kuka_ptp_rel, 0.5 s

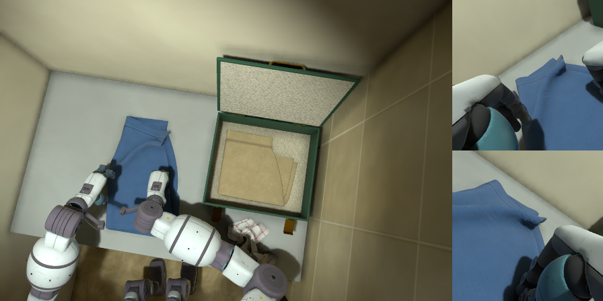R joints 31 34 -61 112 1 -82 74, 538 -77 24, 1 0 -100, 98 -19 1, 0, tips 21 52 153, 30 62 155, 7 59 154. L joints 9 16 -19 123 7 -83 16, 525 109 121, 0 -1 -100, -98 18 0, 65, tips 21 -15 153, 30 -100 155, 6 -101 155. Torso joints 569. Base. Camera 467 -339 1330, 15 0 -99, -2 -100 0

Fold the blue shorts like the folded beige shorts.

R: PTP_REL {A1 -0.24, A2 0.38, A3 0.14, A4 0.21, A5 0.02, A6 0.22, A7 0.00}
L: GRIP(65.0)
